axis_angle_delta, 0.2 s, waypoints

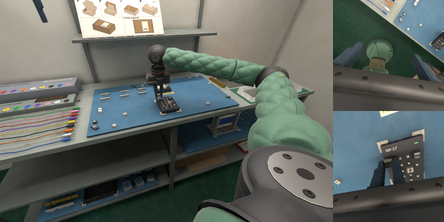R 665 -448 71, 1 0 -100, -40 -92 0, 17. L 640 -27 436, 0 0 -100, 0 -100 0, 110. Base. Camera 128 -59 458, 62 -51 -60, -64 -77 0

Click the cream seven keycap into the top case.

right position: -2.4 0.0 -0.4; rotation: -0.16 0.17 0.97 2.1; gripper: 1.2
left position: 0.0 0.0 0.0
base: 0.0 0.0 0.0
